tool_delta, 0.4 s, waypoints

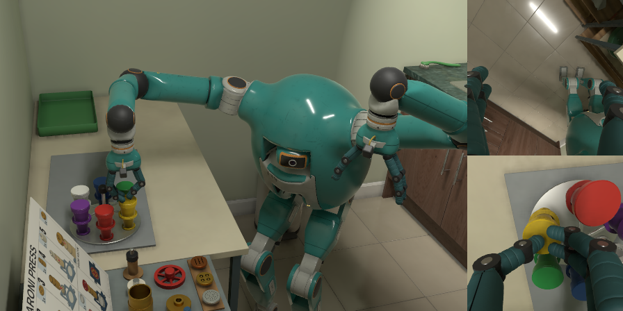R -258 809 1202, 0 100 1, -98 0 -22, 3, tips 0 -9 142, 12 10 144, -12 11 144. L 326 601 973, 0 100 0, -84 0 54, 126, tips 0 75 145, 12 -74 147, -12 -74 147. Base. Camera 1692, 2 49 87, 100 -5 0

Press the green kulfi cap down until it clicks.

R458494488500500500513t500492503i500506502m500505502 L500500499 B500500500
